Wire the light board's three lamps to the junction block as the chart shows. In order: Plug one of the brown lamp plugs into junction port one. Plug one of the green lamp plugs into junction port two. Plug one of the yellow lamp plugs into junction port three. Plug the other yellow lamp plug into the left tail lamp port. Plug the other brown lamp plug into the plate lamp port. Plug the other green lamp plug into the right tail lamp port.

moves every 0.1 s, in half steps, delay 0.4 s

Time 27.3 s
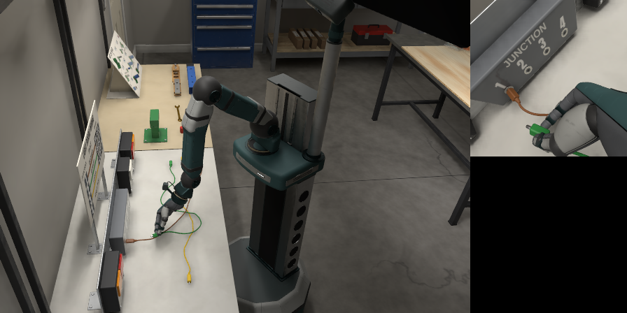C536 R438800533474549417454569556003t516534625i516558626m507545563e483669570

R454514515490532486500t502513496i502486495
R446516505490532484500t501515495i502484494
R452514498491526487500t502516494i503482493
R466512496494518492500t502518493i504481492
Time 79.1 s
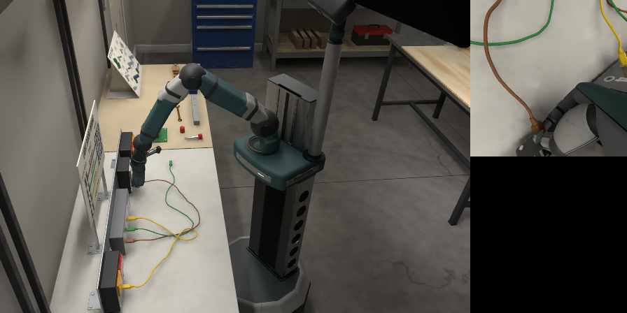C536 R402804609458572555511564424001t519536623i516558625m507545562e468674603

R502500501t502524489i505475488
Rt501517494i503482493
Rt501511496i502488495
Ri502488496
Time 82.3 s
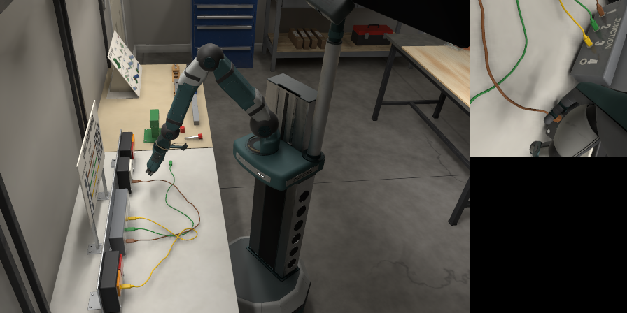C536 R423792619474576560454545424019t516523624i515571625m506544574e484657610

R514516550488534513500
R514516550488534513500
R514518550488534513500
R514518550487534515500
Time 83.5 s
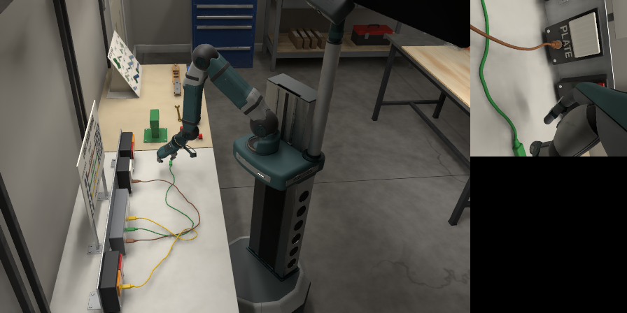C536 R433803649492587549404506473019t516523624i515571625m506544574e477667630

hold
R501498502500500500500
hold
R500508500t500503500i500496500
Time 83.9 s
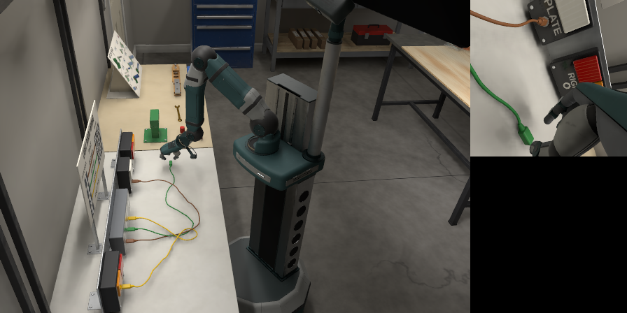C536 R435805654492589546401498487019t516523624i515571625m506544574e477670634

R501524498
R502534499t500503500i500496500
R502534499t499500500i500499500
R502526499t500504500i501495499m500500499
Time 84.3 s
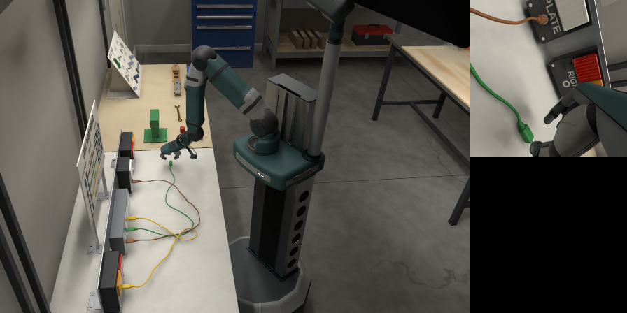C536 R435805655493589546401498487019t516523624i515571625m506544574e476670634

R501512498t499500500i500498500m501500500
Rt500505499i500494499m500500499
Rt501509498i500491498m500500497
Rt501505499i500494499
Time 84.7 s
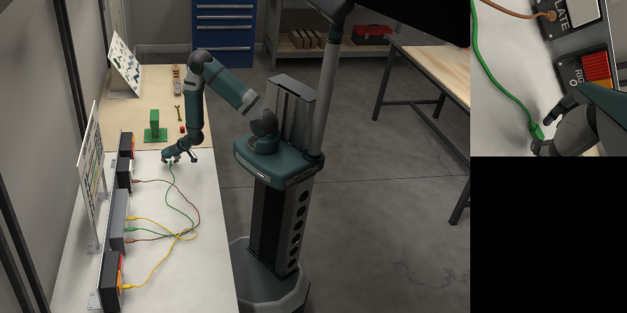C536 R435812655493589546401499487014t515526624i516567625m506544574e472676636

Rm500500497
Rt500501500m500500497
Rt500503500i500497499m500500497
Rt500504500m500500497
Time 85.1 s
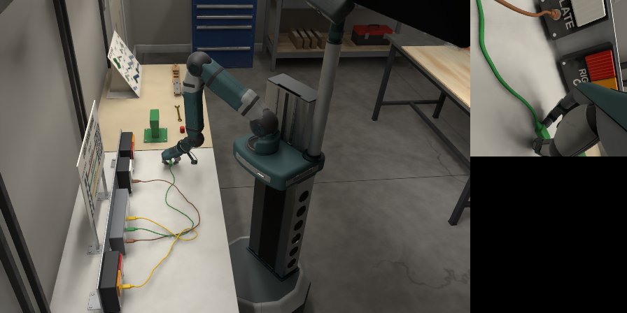C536 R435813654493589546401499487004t515532623i516559624m506544572e472676636

Ri500496499m500500497
Rt500504499m500500497
Rt501505499i501495499m500500497
hold
R500492500t501508498i501492498m500501498
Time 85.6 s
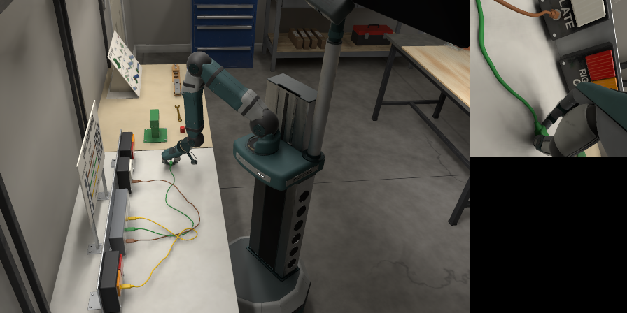C536 R435812654492589546401498487003t515533624i516559624m506544567e472676636

R500474500503496497500t501509497i501491497
R501464498509488492500t501511497i502490497
R501464498515478486500i502490497
R499468498518474482500t501511497i502489496
R496472499518472482500t501512497i502488496
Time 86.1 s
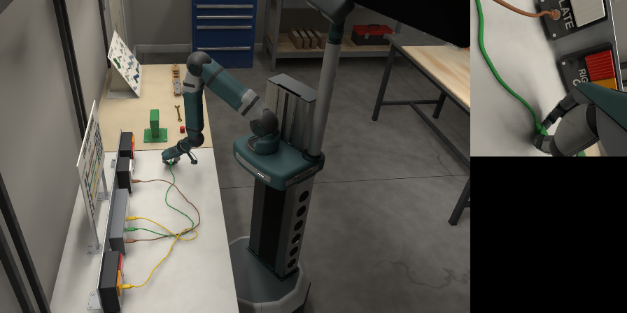C536 R435811654493588546401499486003t515533624i516558625m507544564e474674635

R492476498518470482500
R486482498518470482500t501513496i501487495
R482488497517470484500i501487495
R480492498517470484500
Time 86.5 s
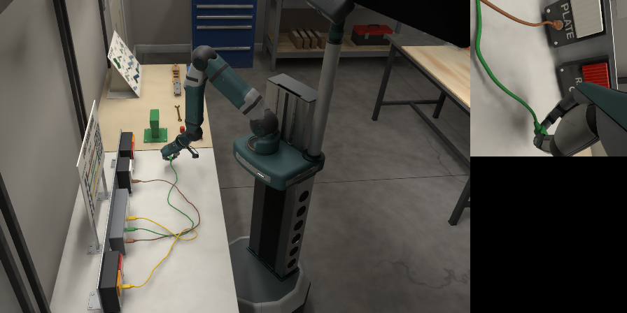C536 R435804654493584554405511471002t516534624i517558625m507545563e479667631

R477494499515470484500i502486495
R475498499515470484500t502514495
R471500498515468486500t502515495i503485494
R470502497515468486500t502516494i503484493
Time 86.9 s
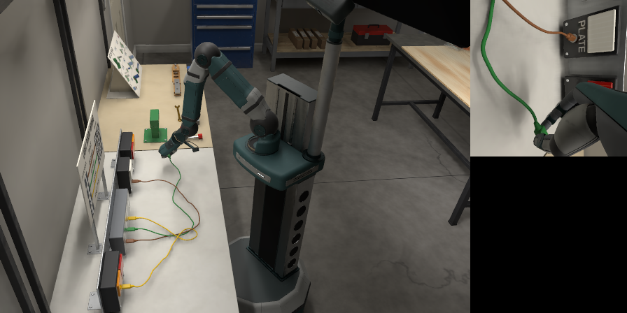C536 R432800654490577563416527454002t515534624i516558625m507545563e480664629

R471502498515468486500
R471502498515468486500i502484494
R470504497515468486500
R470504497515466486500
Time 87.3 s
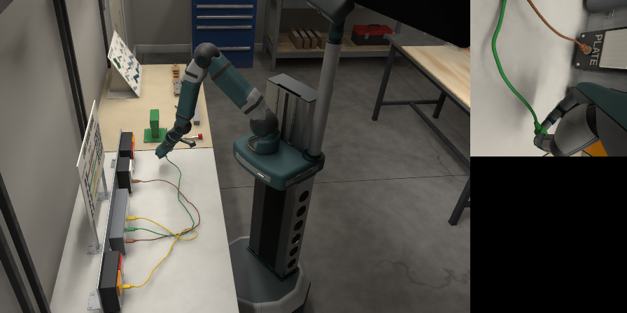C536 R426799654484571569432543440002t515534624i516558625m507545563e479665627

R471504498514466488500
R471506498512468487500
R471508498512468487500
R470508497512466487500
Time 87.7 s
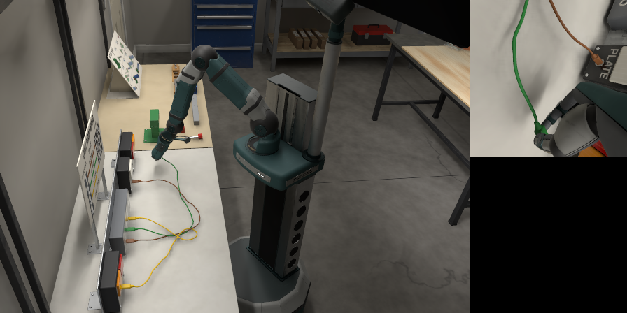C536 R420800654474565571453556432002t515535623i516558625m507545563e476667626

R472508496512466487500
R472508496512466487500
R471510498512466487500
R471510498510466488500
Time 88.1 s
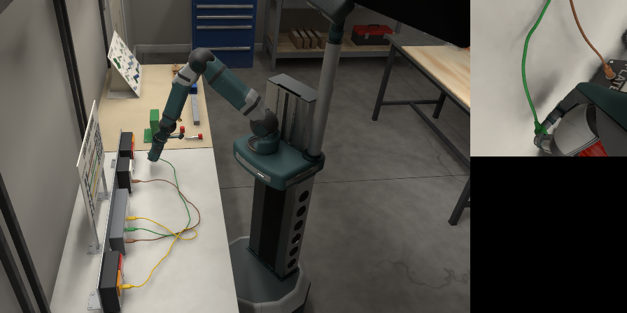C536 R413801654463561570477567429002t515535623i516558625m507545563e474670626

R476508497509470490500
R484506497507478492500
R490504499504486495500
hold
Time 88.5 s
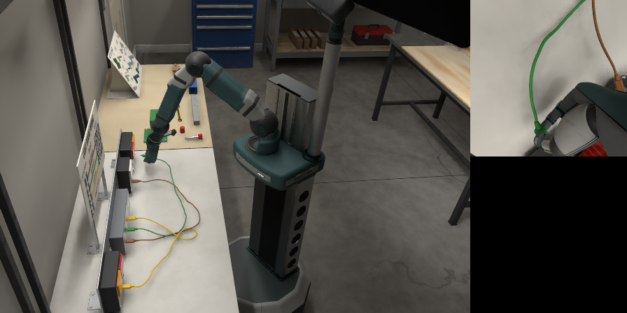C536 R406803653452560564501574432002t515535623i516558625m507545563e471674626

hold
R501500498
hold
hold
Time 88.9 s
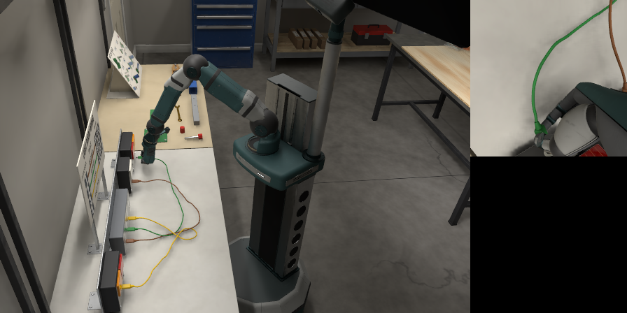C536 R403804653446560559515576437002t515535623i516558625m507545563e469675626

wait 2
R496498501499500496500
R491496502498498493500
R487496500
R487498500499500498500
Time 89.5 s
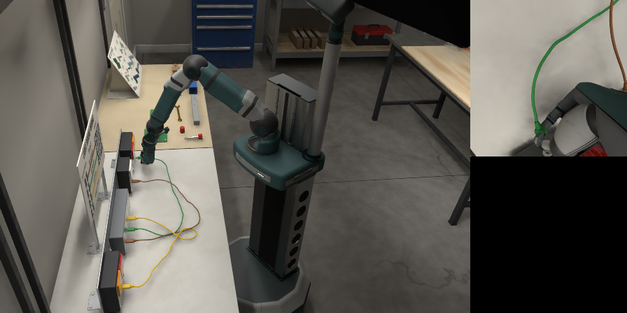C536 R403804652446560559515576437002t515535623i516558625m507545563e469675626

R487498500
R488498498
hold
Rt500514495i503483493
